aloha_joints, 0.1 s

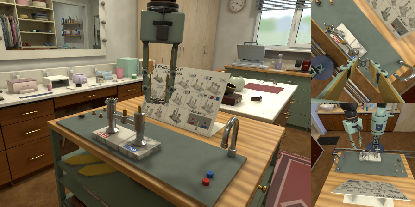R joints 21 42 91 3 47 -63, 822 -298 1090, 2 3 -100, 64 -76 -1, 45. Torso joints 233. Camera 323 -681 1257, 75 59 -30, 63 -78 4
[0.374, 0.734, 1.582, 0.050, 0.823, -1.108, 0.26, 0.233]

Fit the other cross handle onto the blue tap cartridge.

[0.321, 0.705, 1.651, 0.034, 0.783, -1.110, 0.20, 0.233]
